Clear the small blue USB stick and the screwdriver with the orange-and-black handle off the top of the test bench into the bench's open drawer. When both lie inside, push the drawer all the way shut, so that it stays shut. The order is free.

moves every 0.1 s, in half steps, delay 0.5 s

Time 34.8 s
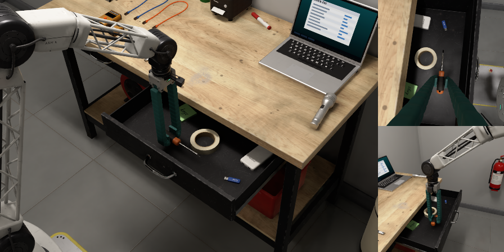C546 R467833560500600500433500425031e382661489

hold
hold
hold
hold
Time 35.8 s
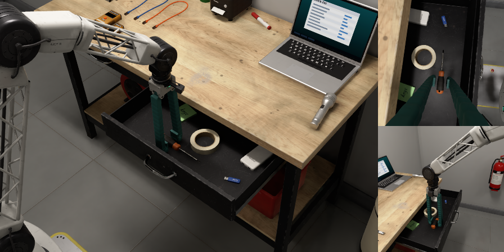C546 R467839560500600500433500425049e384662492

R485408461497500503500
R473422439497500503460
R467452420497500503467
R460478408494500502500
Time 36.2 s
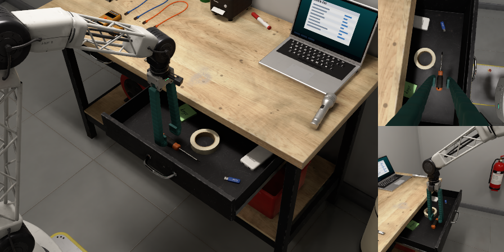C546 R466826559500600500433500425049e378660486

R458496402494500502500
R458502400495500504500
R458504400495500504500
R458504402492500503500
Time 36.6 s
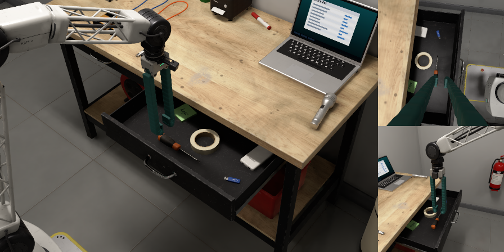C546 R462807550499600499433499425024e368656477

R459510404492500503500
R463524411
R473550433494500502500
R482572460492500503500
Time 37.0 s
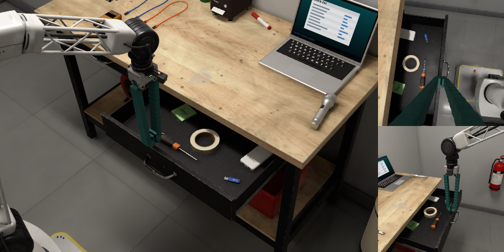C546 R453804530498600499433497425000e356653465

R492586482
R499588496494500502500
R506582506
R513570514
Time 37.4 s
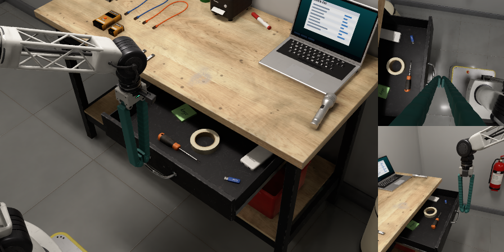C546 R446806511496600497433495426000e344652456

R520546523
R527522531
R527506529
R524502526
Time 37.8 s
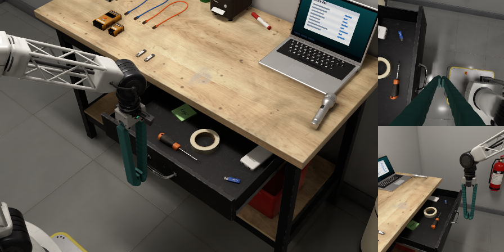C546 R442824504494600494433492426000e351652459

R520500523504500499500
R527500531507500496500
R543502547511500490500
R561506568516500486500
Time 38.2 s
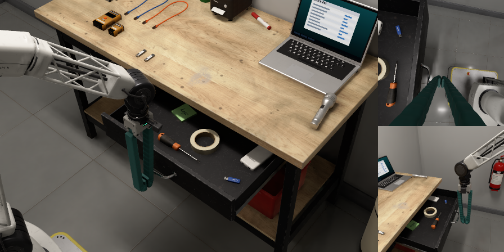C546 R447835508494600493433491426000e362654466

R572506581518500483500
R574506582520500483500
R574506582520500483500
R574506581518500483500
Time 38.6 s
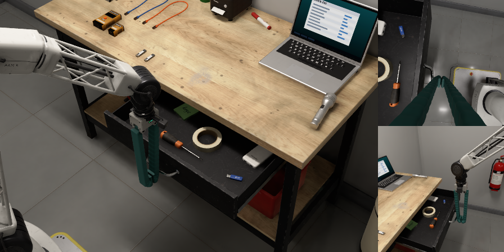C546 R451835513495600495433493426000e365655468

R574506581518500483500
R572506581520500483500
R572506581520500483500
R571506579518500485500
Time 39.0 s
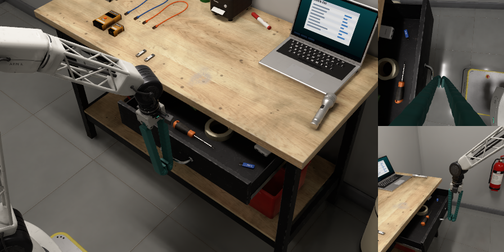C546 R463836527505600506434508426000e368655470

R566504575512500492500
R559500567505500496500
R545498552
R532498538
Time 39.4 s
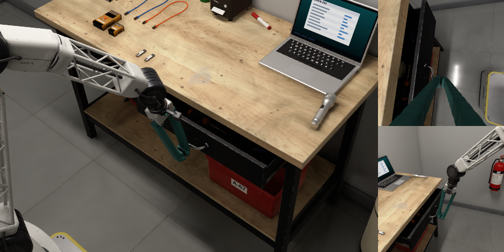C546 R481838547519596521436529429000e373657474

R521498525
R514498516
R510498511
R508500510
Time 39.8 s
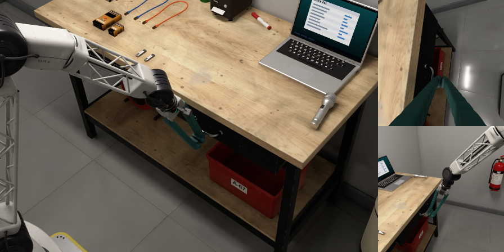C546 R495839562527592530439540432000e382660480

R508500510
hold
R509498508
hold
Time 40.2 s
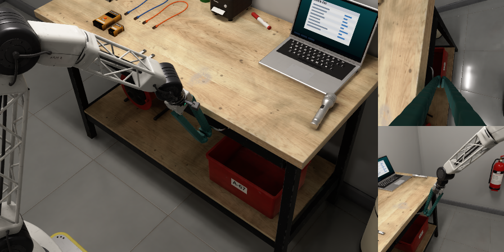C546 R500839568527592530439540432000e387662484

R506498506498500501540
R499498498498500501540
R487496486497500503540
R464492462495500504540
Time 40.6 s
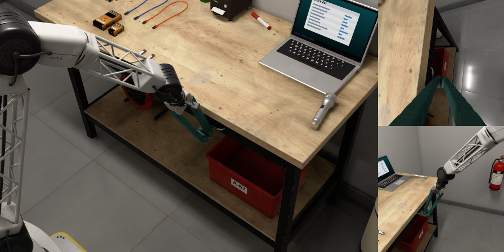C546 R500839569527591531439541432000e387662484

R446488440495500504540
R438478430494500506540
R437470426491500510540
R435464427487500511540
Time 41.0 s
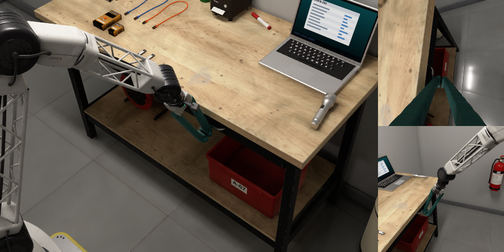C546 R500839569528591531440542432000e387661483

R436462429487500511540
R441462431487500513540
R447464438487500511540
R459476453490500508540
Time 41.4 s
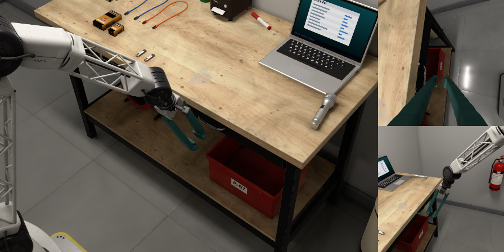C546 R491836558526592529439539431029e378658477

R473484469494500506540
R487494486495500504540
R497498497497500503540
R500500500499500503540
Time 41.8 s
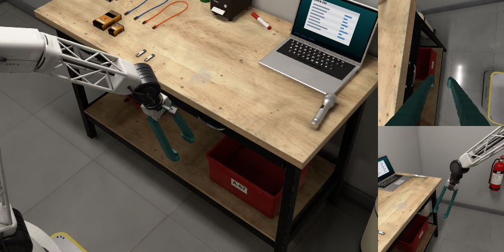C546 R479829545521595523437531429061e364654468

R500500500500500500540
R498498501500500500540
R500500500500500500540
R502500499500500500540
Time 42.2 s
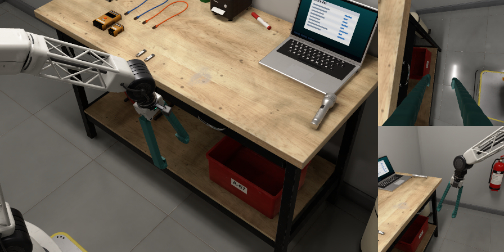C546 R471824536517597518435525428101e358653464

R500500500500500500540
R502500499500500500535
hold
hold
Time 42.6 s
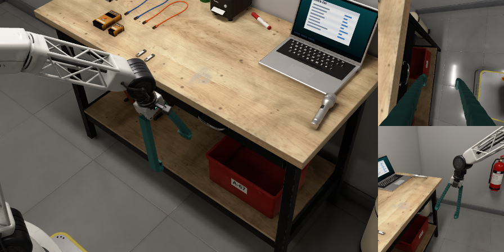C546 R471824536516597518435524428137e358653464

hold
hold
hold
hold
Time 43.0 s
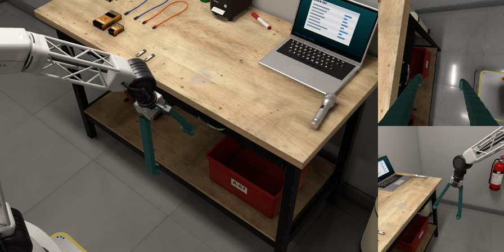C546 R471824536516597518435524428173e359653464

hold
hold
hold
hold
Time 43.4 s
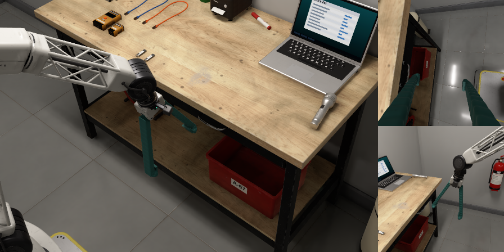C546 R471824536516597518435524428190e359653464

hold
hold
hold
hold
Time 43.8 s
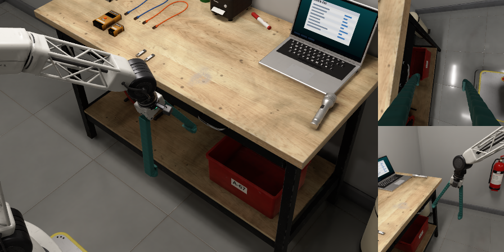C546 R471824536516597518435524428190e359653464

hold
hold
hold
hold
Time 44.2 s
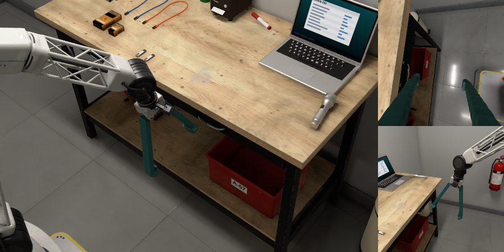C546 R471824536516597518435524428190e359653464

done
